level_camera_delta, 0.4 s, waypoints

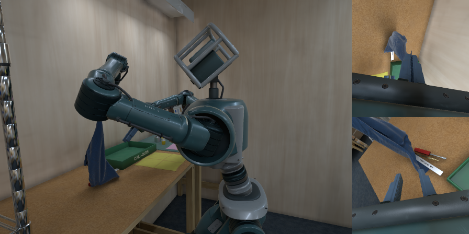R -244 252 1003, -50 67 -55, -54 26 80, 35. L -306 93 812, -47 86 20, -77 -51 38, 2. Base. Camera 434, 0 14 99, 100 2 0

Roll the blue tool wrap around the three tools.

R515498499486461539505 L521431527509500518503 B500500500
